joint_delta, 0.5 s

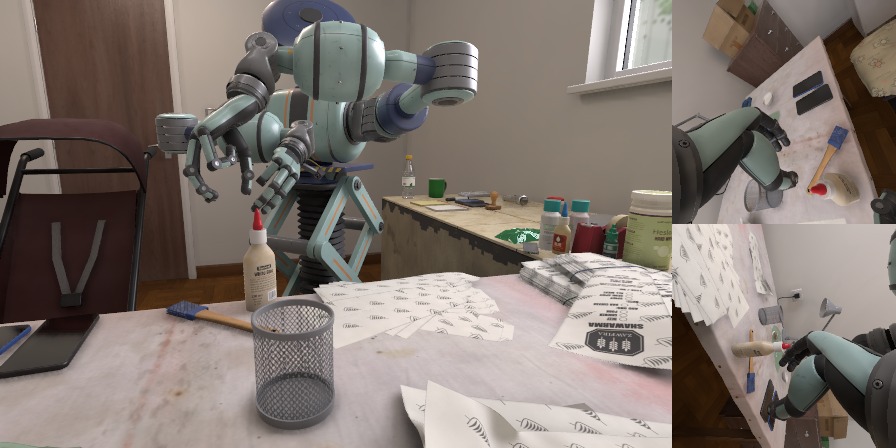R joints 86 -7 -95 107 -159 98 -134, 468 169 153, 64 -32 -70, 59 79 18, 56, tips 15 11 124, 24 82 126, 6 82 126, -10 40 66. L joints 103 49 -95 104 68 -73 35, 604 233 200, 2 27 -96, -95 32 7, 40, tips 15 -19 124, 24 -74 125, 6 -75 125, -10 -40 66. Torso joints 281. Camera 1001 667 260, -83 -51 -20, -52 85 -1

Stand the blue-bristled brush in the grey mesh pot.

R602579554613688573692500t500500500i500500500m500500500r500500500 L511397464441422365710501t500500500i500500500m500499500r500500499
